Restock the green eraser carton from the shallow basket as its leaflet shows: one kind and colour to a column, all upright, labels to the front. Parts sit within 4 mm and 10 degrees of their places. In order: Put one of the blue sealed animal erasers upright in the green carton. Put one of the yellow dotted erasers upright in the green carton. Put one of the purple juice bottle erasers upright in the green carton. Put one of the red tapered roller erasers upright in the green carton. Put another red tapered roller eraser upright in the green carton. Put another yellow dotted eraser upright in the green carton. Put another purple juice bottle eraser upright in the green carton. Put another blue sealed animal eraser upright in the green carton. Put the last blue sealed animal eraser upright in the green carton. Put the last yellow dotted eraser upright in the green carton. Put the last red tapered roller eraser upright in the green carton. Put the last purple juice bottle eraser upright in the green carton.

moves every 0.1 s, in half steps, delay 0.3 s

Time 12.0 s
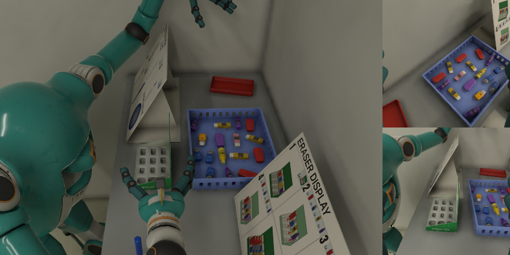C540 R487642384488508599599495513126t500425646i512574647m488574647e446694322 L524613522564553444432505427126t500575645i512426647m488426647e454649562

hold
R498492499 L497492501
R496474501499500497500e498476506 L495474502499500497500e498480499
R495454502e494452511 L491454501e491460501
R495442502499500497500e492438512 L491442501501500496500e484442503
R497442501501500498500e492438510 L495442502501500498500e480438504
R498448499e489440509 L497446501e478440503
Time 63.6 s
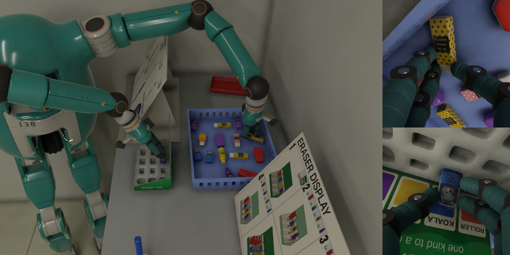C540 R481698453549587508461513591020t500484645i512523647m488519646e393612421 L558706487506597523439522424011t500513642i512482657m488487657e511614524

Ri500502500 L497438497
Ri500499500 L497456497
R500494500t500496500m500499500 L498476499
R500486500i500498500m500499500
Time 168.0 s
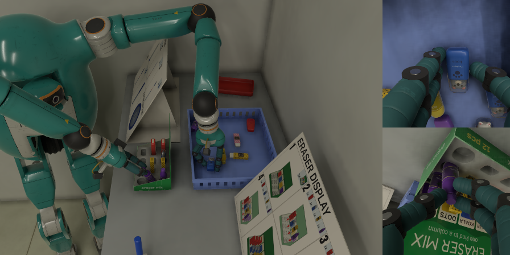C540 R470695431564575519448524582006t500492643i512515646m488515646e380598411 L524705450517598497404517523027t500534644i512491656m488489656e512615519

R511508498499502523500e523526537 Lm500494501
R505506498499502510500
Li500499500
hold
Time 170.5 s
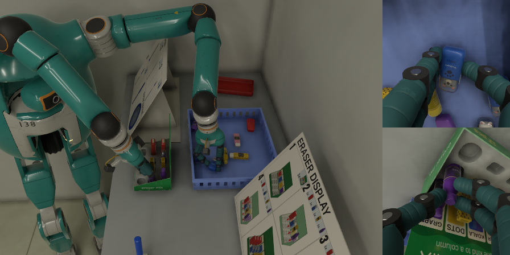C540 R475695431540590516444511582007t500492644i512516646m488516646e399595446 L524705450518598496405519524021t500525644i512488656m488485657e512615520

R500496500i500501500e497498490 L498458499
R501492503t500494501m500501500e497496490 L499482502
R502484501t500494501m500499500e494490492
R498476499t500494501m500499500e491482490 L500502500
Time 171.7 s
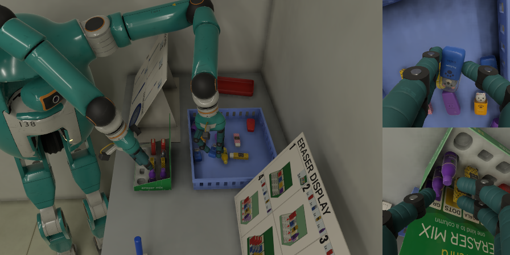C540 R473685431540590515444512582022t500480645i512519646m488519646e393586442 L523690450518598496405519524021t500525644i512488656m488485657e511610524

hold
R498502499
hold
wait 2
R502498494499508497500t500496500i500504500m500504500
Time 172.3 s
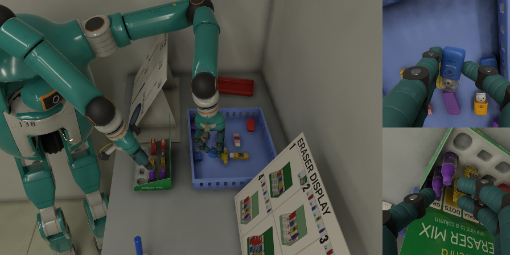C540 R472686431540590515444511582022t500480645i512519646m488519646e393586442 L524690450518598496405519524021t500525644i512488656m488485657e511610524

R502492488495518490500e489484494
R505486479490532480500
R508480471486546472500t500498500
R510476465486552466500
R512476464488552462500
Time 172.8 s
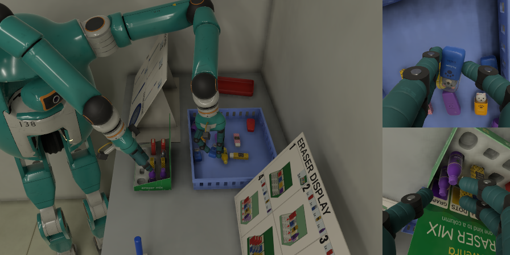C540 R473685429546588509453516587029t500477645i512522646m488522646e392585441 L524690450518598496405519524021t500525644i512488656m488485657e511610524

R510480463491550459500
R510480465493546459500
R507484473494534468500
R506490483494520479500
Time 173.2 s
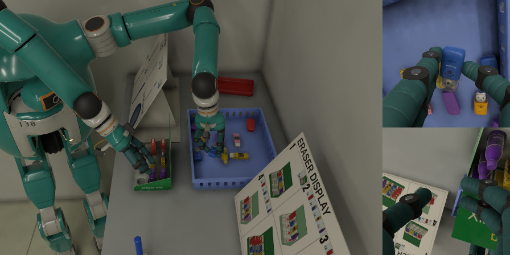C540 R475679421564574479495531595031t500475645i512523646m488523646e389580442 L524690450518598496405519524021t500525644i512488656m488485657e511610524

R504494493497510490500
hold
hold
hold
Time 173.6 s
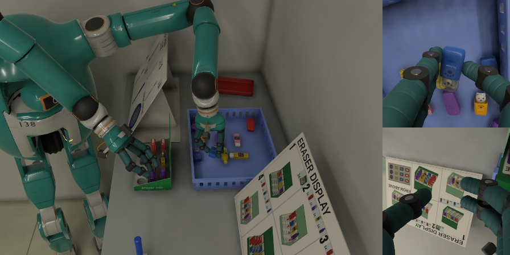C540 R477676416571559461522533592031t500475645i512523646m488523646e389583436 L524690450518598496405519524021t500525644i512488656m488485657e511610524

Re494506479
Re486518449
R499502502501500498500e480530430
Re478538427
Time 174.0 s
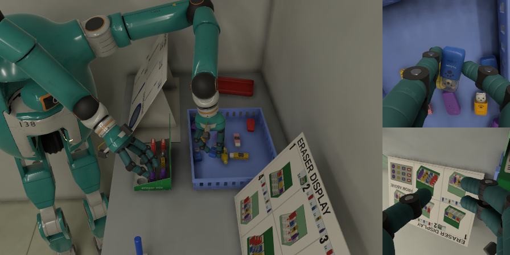C540 R477676416571558461523534591031t500475645i512523646m488523646e389583436 L524690450518598496405519524021t500525644i512488656m488485657e511610524

Re476546426
R502500501e476554428
Re476560433
R502500501e477568437
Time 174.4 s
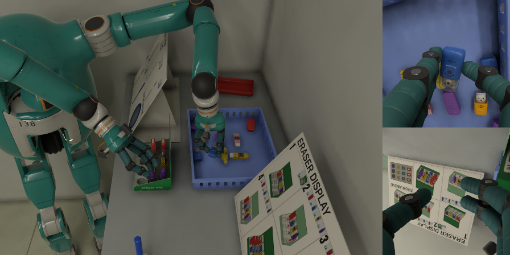C540 R477676416571558461524533591031t500475645i512523646m488523646e385589424 L524690450518598496405519524021t500525644i512488656m488485657e511610524

R501500503e477574444
Re478578452
Re477584461
R502500501e479588468
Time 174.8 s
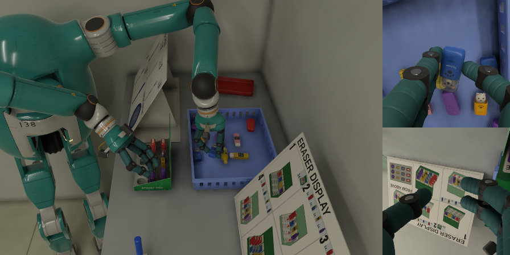C540 R477676415571559461523533591031t500475645i512523646m488523646e380602409 L523690450518598496405519524021t500525644i512488656m488485657e511610524

R502498501e481590476
Re485596482
R501498503499498497500e486594491
Re490578499
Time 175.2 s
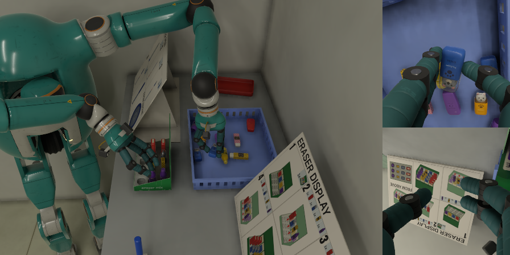C540 R477676415571559461523533591031t500475645i512523646m488523646e376619400 L524690450518598496405519524021t500525644i512488656m488485657e511610524

R500498500
R500500500
hold
hold
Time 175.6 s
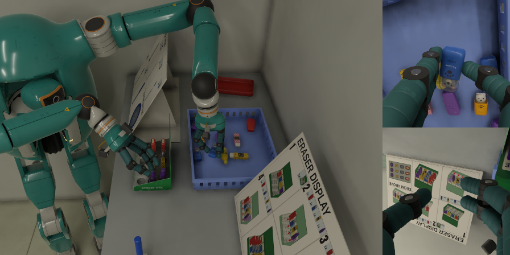C540 R477676415571558461523533591031t500475645i512523646m488523646e373638398 L524690450518598496405519524021t500525644i512488656m488485657e511610524

R494494498503502499500t500498500i500502500m500502500 L499492497498496499500
R491486497507504498500 L496482494496488501500
R489480494518508496500t500499500 L489474483488470504500
R494476492530512493500 L483472475478452509500
R503478486539516492500 L477476467474436514500
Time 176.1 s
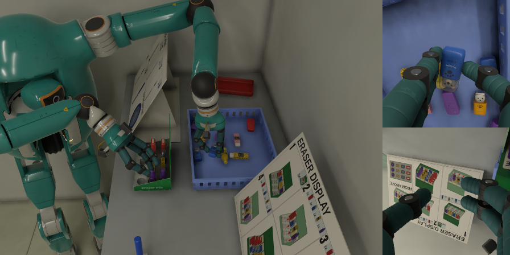C540 R476676415571558461523533591032t500475645i512524646m488524646e372639398 L523690450519598496405519523021t500525644i512488656m488485657e511610524

R509480486543518491500 L474480464471426518500
R511484485547520493500 L474482459472424520500
R511482485547522493500 L473482461473424523500
R510484484546524495500 L473482461474424527500e499494497
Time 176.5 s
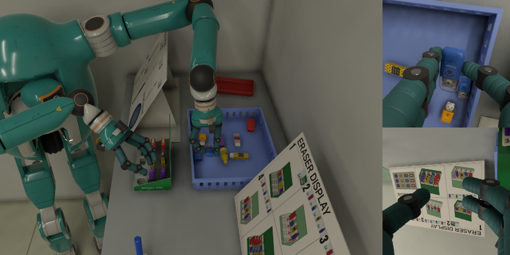C540 R475671413571563468534509594034t500474645i512525646m488525646e369640396 L519683444514598486403511481021t500525644i512488656m488485657e510609525

R511482485546524497500 L473482461473426529500e498492499
R511482485547524497500 L473482461474426531500
R511486485547524499500 L473484461478426535500
R511482485544524500500 L473482461479426537500
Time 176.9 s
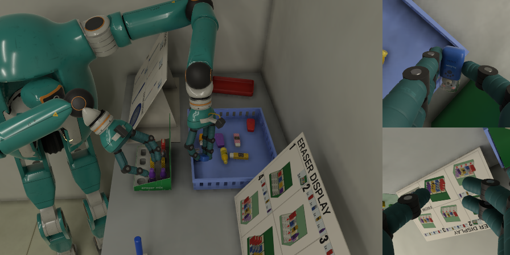C540 R478667410570568479549475583034t500474645i512525646m488525646e369643397 L513679435507596473429486431021t500525644i512488656m488485657e510608524

R511482485544524502500 L473482461480428540500
R511484485546526503500 L473484461483430543500
R511484485545526505500 L473482461483430545500
R511484485542528506500 L473482461484432547500
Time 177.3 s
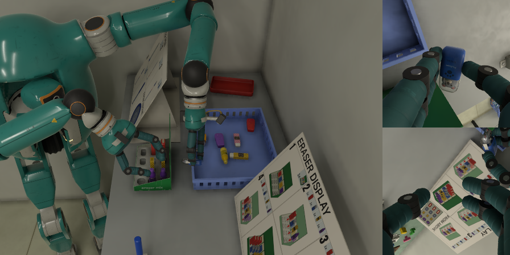C540 R480663407568573492562449559034t500474645i512525646m488525646e371645398 L507676427501592460482461410021t500525644i512488656m488485657e510608524

R511482485542528508500 L473482461485434550500
R511484485542526508500 L475484462487436551500e500496487
R513488487537524508500 L476486464490442547500
R516502491529520508500 L482488473492458537500
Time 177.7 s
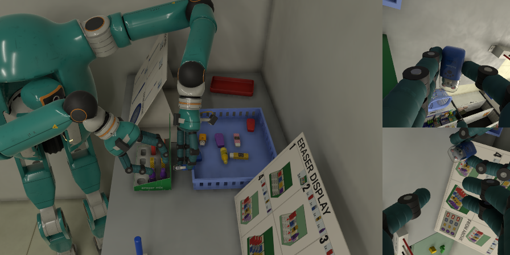C540 R482660404565576503573437526034t500474645i512525646m488525646e375643401 L500672418494585448542455421021t500525644i512488656m488485657e511609522

R522514499518512504500 L489492483494474523500
R525524502508506503500 L496496494498486512500
R524528504
R520524505
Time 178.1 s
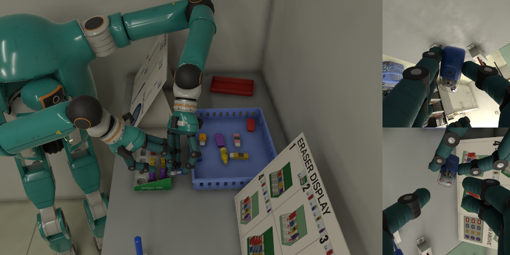C540 R486659402562578513579438497034t500474645i512525646m488525646e380640405 L496669411489579439579470447021t500525644i512488656m488485657e511608520

R512516502
R506506502
hold
hold
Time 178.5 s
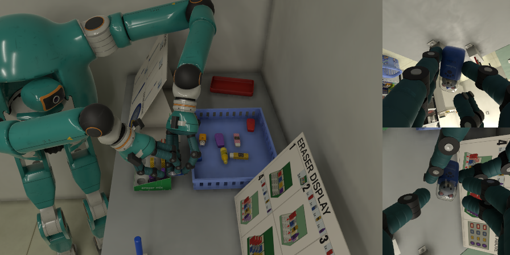C540 R490664403561578514579439495034t500474645i512525646m488525646e384640409 L495668411489578439582472450021t500525644i512488656m488485657e511609519

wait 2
R502504501502500501500t500502500i500499500m500499500
R504508501504500501500t500505499i500497500m500497500
Rt500501500i500499500m500499500
Rt500504499i500496499m500496499
